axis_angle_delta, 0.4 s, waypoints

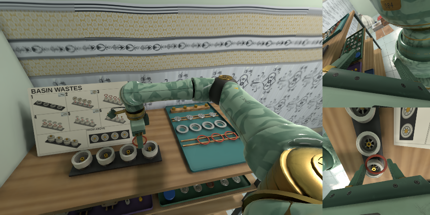R 516 -259 95, -1 -1 -100, 89 -45 -1, 61. L 272 37 -19, -35 -82 -45, -53 57 -63, 110. Base. Head -43 33. Camera 170 -61 504, 61 -57 -54, -68 -73 0

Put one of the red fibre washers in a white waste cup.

right position: 6.9 12.9 0.0; rotation: 0.02 -0.22 0.97 3.2; gripper: 5.6
left position: 0.0 0.0 0.0
base: 0.0 0.0 0.0
